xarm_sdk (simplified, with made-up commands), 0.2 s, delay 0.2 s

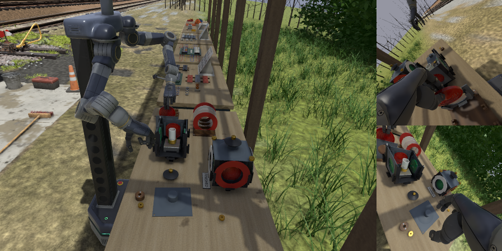R 294 -572 301, 0 0 -100, 87 50 0, 58, tips 15 10 124, 24 83 125, 6 83 125, -10 40 66, -21 39 59. L 339 15 205, 0 -8 -100, -1 100 -8, 1, tips 15 -37 123, 24 -53 126, 6 -53 125, -10 -43 56, -22 -41 51. Base. Camera 480 -1352 841, 0 87 -48, 100 3 5
right.set_servo_cartesian([294.3, -572.2, 301.2, -179.9, 0.0, 119.8])
right.set_gripper_position(511)
right.move_thumb(14.7, 10.3, 124.2)
right.move_index(24.0, 83.0, 125.4)
right.move_middle(6.2, 83.1, 125.1)
right.move_ring(-10.0, 40.4, 65.8)
right.move_little(-21.3, 38.9, 59.3)
left.set_servo_cartesian([338.7, 15.5, 205.4, -175.6, -0.2, -179.4])
left.set_gripper_position(7)
left.move_thumb(15.3, -37.5, 123.5)
left.move_index(23.9, -52.9, 125.5)
left.move_middle(6.0, -53.5, 124.6)
left.move_ring(-10.3, -42.9, 56.3)
left.move_little(-21.8, -41.5, 50.9)
base.move(0.0, 0.0, 0.0)

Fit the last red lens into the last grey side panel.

right.set_servo_cartesian([294.2, -571.9, 301.3, -179.9, 0.0, 119.8])
right.set_gripper_position(507)
right.move_thumb(14.7, 10.4, 124.3)
right.move_index(24.0, 83.1, 125.4)
right.move_ring(-10.0, 40.2, 65.5)
right.move_little(-21.0, 38.9, 59.5)
left.set_servo_cartesian([337.9, 14.3, 195.2, -174.7, -0.2, -179.0])
left.set_gripper_position(0)
left.move_thumb(25.1, -89.7, 83.5)
left.move_index(15.0, -21.1, 105.5)
left.move_middle(4.0, -28.3, 106.4)
left.move_ring(-10.7, -42.4, 55.9)
left.move_little(-21.4, -41.5, 50.8)
base.move(0.0, 0.1, 0.0)
